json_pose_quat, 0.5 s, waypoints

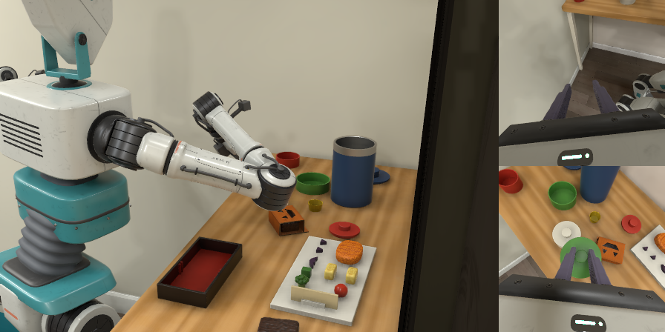R 442 -262 107, 48 -23 -85, -43 -90 0, 30. L 300 381 133, 52 -43 -74, -64 -77 0, 52. Base. Camera -652 -1146 707, 71 60 -37, 64 -77 0
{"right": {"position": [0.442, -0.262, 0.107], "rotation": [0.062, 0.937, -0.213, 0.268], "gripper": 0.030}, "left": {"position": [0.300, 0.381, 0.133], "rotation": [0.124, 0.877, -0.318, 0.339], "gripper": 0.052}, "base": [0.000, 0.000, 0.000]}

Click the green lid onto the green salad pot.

{"right": {"position": [0.441, -0.264, 0.107], "rotation": [0.061, 0.937, -0.213, 0.269], "gripper": 0.001}, "left": {"position": [0.301, 0.381, 0.134], "rotation": [0.124, 0.877, -0.318, 0.338]}, "base": [0.000, 0.000, 0.080]}
